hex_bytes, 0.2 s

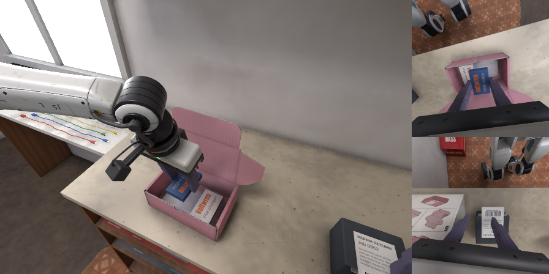R 371 406 94, 0 100 0, -84 0 54, 64. L -53 393 298, 14 96 23, -86 1 50, 50. Base. Camera 526, 0 65 76, 100 0 0

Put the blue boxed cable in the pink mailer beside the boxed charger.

8008008008008008007FC83E99785B7EC8047BEB4B800800800
